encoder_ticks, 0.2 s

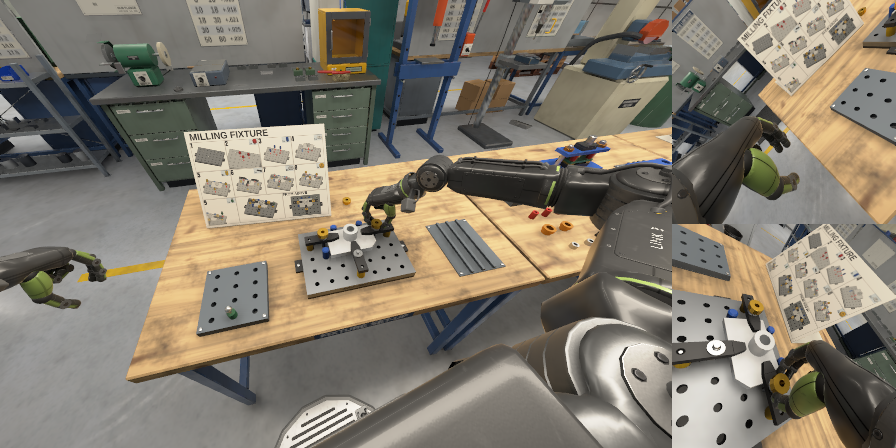R joints 94 74 -109 103 93 -39 -9, 482 -325 91, 0 -1 -100, 82 58 -1, 25, tips 14 27 124, 24 67 125, 6 67 125, -10 40 59, -21 39 53. L joints 95 76 -97 106 87 -51 7, 490 333 161, -1 0 -100, -90 43 1, 39, tips 15 -20 124, 24 -74 125, 6 -74 125, -10 -40 66, -21 -39 59. Torso joints 463. Base. Head -23 46. Camera 97 -31 573, 64 -27 -72, -39 -92 0
3123,2887,807,3222,3105,1606,1948,25,14,27,124,24,67,125,6,67,125,-10,40,59,-21,39,53,3134,2908,945,3254,3040,1462,2123,39,15,-20,124,24,-74,125,6,-74,125,-10,-40,66,-21,-39,59,463,0,0,2048,1787,2572

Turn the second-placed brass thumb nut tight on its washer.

3153,2894,767,3296,2855,1596,2324,10,17,41,121,23,60,123,6,60,122,-10,41,57,-21,40,52,3133,2908,945,3254,3039,1463,2123,39,15,-20,124,24,-74,125,6,-75,125,-10,-40,66,-21,-39,59,463,0,0,2048,1787,2572
